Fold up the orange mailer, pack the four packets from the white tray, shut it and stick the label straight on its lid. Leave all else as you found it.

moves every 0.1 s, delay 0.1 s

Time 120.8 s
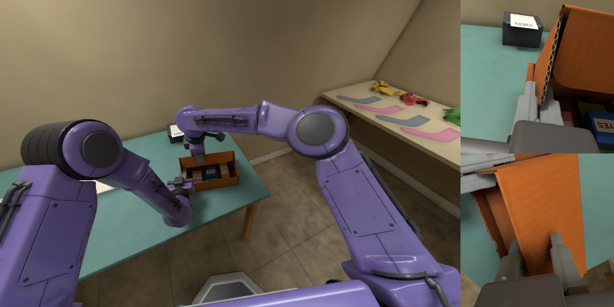C546 R471620358497598517484483597035e542545306 L450634354484518597599501516006e443542293

hold
hold
hold
R500500500500500500500 L500500500
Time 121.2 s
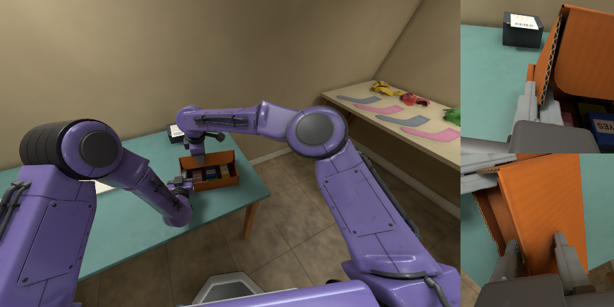C546 R471620358497599516484484597039e542546306 L450634354484519597599501516006e442542293

hold
hold
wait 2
L500500500500500500514
hold
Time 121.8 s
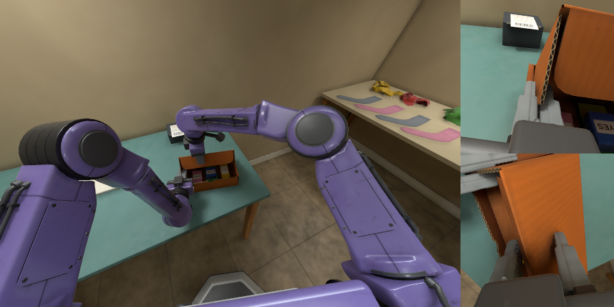C546 R471620358497599516484484597039e542546306 L450634354484519597599501516006e442542293

hold
hold
L502499493
L504496478
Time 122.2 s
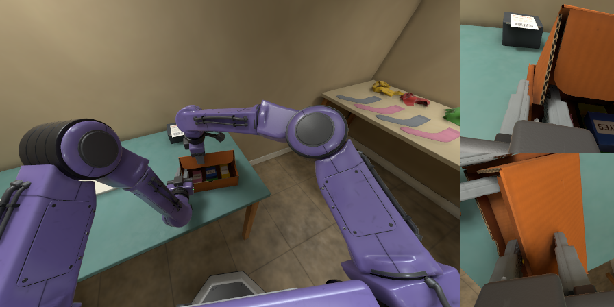C546 R471620358497599516484484597039e542546306 L450634354484519597599501516020e443542293

L506493464
L507492456
L501494461495499499503
L486500472484496497500
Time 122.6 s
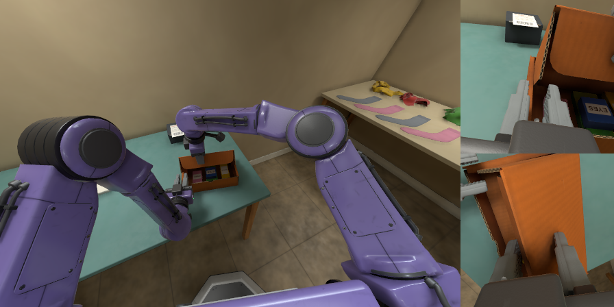C546 R471620358497599516484484597039e542546306 L452632341484520597599501516020e447538290

R500503499503500500500 L472505483473494494506
R500508495509500501500 L464508488467493492500
R501514491515501502500 L470507490470494492500
R502517489518501504500 L483504493481496494500
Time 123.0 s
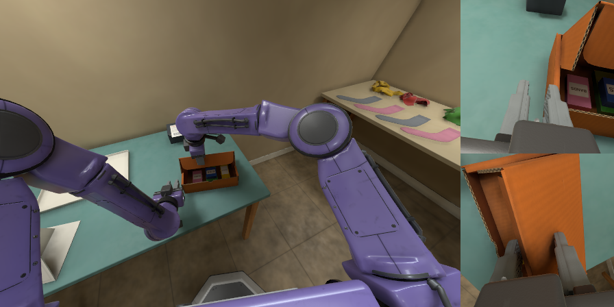C546 R472622357496597525484475595039e544542305 L442634335480552583597500524026e423528280

R503518489519500504500
R503518491519500504500 L500501500
R502519492518500504500e481481480
R502520493518500504500e476486479
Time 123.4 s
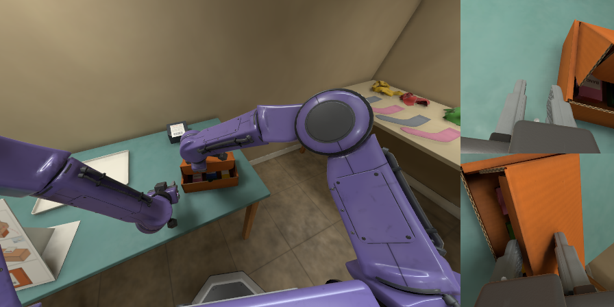C546 R472628353492588547486452587039e540533298 L440634335480558579597499525026e419526277

R501517494515500503500e478492483
R501511496e485496489
Re494500497
R501501500500500500500
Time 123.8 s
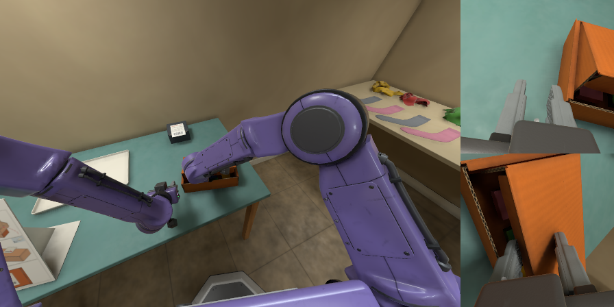C546 R473632352489580558487441579039e535531294 L440634335480558579597499525026e419526277

R501501500500500500500
hold
hold
hold
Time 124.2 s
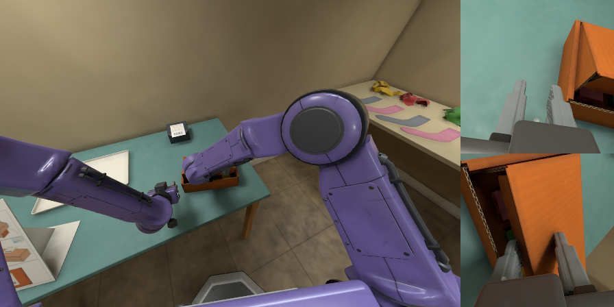C546 R473632352489580559487440579039e535531293 L440634335480558579597499525026e419526277

R501503497487501497503e515512517
R501505493474502495514
R502505490463502493500
R503505488461501494510e523543534
